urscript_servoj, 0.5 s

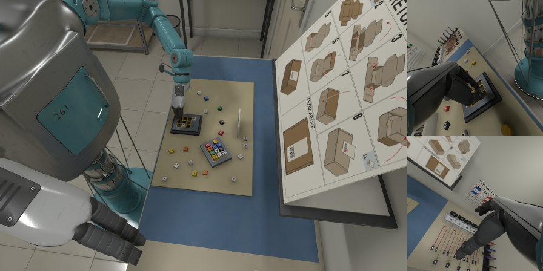R joints 126 54 -80 97 -92 97 -137, 472 -287 529, 0 0 -100, 100 0 0, 96, tips 15 -12 123, 21 106 124, 4 106 125. L joints 14 68 -41 118 83 -48 -47, 314 247 54, 0 0 -100, -24 97 0, 2, tips 15 -35 124, 16 -59 125, 7 -45 64. Torso joints 404. Base. Camera 628 -307 818, -20 52 -83, 95 32 -3
servoj([2.1945, 0.9452, -1.3919, 1.6939, -1.6047, 1.6872, -2.3991]) # right
rq_move(0) # right
set_thumb([0.015, -0.012, 0.123]) # right
set_index([0.021, 0.106, 0.124]) # right
set_middle([0.004, 0.106, 0.125]) # right
servoj([0.2445, 1.1813, -0.7098, 2.0534, 1.4491, -0.8382, -0.8235]) # left
rq_move(249) # left
set_thumb([0.015, -0.035, 0.124]) # left
set_index([0.016, -0.059, 0.125]) # left
set_middle([0.007, -0.045, 0.064]) # left
set_torso([0.404])
set_base([0.000, 0.000, 0.0000])

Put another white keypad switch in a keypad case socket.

servoj([0.2330, 1.1668, -0.7197, 2.0270, 1.4440, -0.8252, -0.8467]) # left
rq_move(255) # left
set_thumb([0.015, -0.042, 0.122]) # left
set_index([0.016, -0.052, 0.123]) # left
set_base([0.000, 0.000, 0.0001])
